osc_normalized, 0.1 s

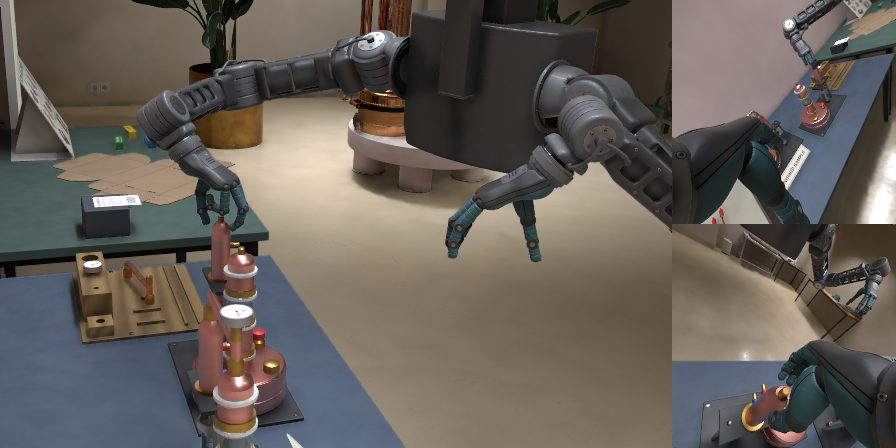R 441 -272 287, -2 1 -100, -40 92 2, 45, tips 15 17 124, 24 77 125, 7 77 125, -10 40 66. L 390 300 397, 0 0 -100, -58 82 0, 96, tips 15 12 123, 21 -106 124, 4 -106 125, -13 -107 122. Base. Camera 1390 920 851, -68 -64 -35, -70 71 5

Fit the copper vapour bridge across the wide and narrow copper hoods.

[0.004, -0.024, 0.075, -0.012, 0.011, -0.055, 0.25, 0.000, 0.015, 0.000, 0.000, -0.016, 0.000, 0.000, -0.016, 0.000, 0.000, 0.000, 0.000, 0.000, 0.000, 0.000, 0.000, 0.000, 0.000, -1.00, 0.000, 0.000, 0.000, 0.000, 0.000, 0.000, 0.000, 0.000, 0.000, 0.000, 0.000, 0.000, 0.000, 0.000, 0.000]
